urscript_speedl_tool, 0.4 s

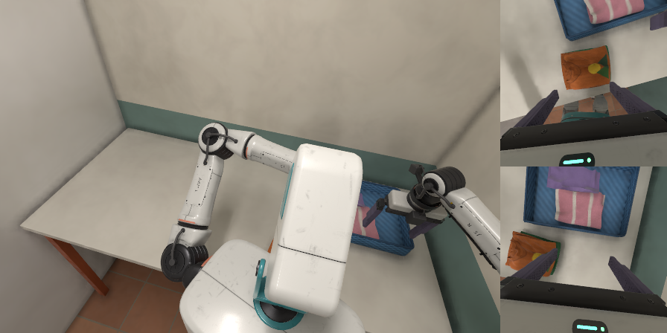R 472 635 423, 5 98 17, 97 0 -25, 128. L 205 634 391, 3 100 7, 92 0 -39, 128. Base. Camera 887, 5 69 72, 100 -7 0

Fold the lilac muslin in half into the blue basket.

halt
